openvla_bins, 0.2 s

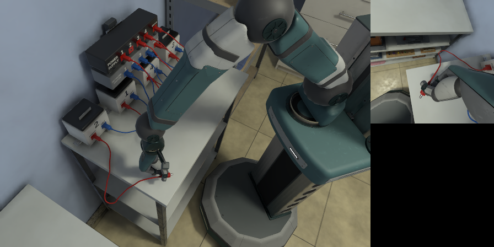R -63 150 835, 56 42 71, -82 38 42, 0, tips 44 53 114, 20 46 120, 6 40 64. Base. Camera 841, 5 -56 -82

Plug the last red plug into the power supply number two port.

126 122 123 129 118 113 0 128 128 128 128 128 128 128 128 128 128 128 128
